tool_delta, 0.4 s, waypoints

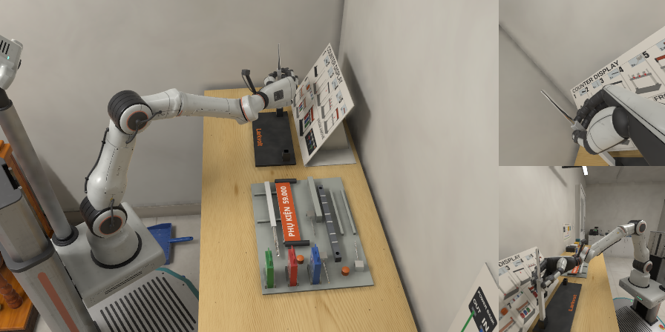R 83 956 1518, -1 23 97, 100 -6 3, 10, tips 23 51 176, 34 83 178, 9 82 178, -15 61 79, -31 60 73. Base. Camera 1168, -2 68 73, 100 3 0

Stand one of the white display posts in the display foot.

R492499502500500500490t505527490i497484494m499485492r501500500l501499501 B500500500
